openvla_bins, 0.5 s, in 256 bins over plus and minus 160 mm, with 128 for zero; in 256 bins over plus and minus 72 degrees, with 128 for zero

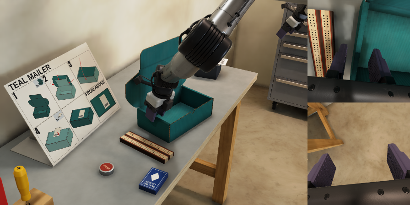R 689 -366 1879, -34 57 75, 72 -36 60, 94. L 5 40 1291, -22 72 66, 70 -36 62, 40. Base. Camera 778, 1 -86 -50

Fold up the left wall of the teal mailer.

128 128 128 128 128 128 255 125 142 139 128 128 128 109 128 128 128
